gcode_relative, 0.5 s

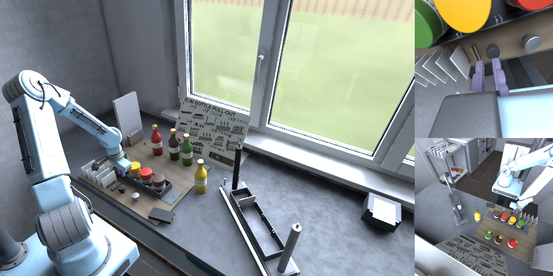R 393 218 109, 0 0 -100, -7 -100 0, 14. Base. Camera -80 -539 886, 69 43 -58, 54 -84 1

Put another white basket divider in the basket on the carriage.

G91 G1 X-23.5 Y67.1 Z-7.2 A-0.2 B0.0 C4.1 S14.0
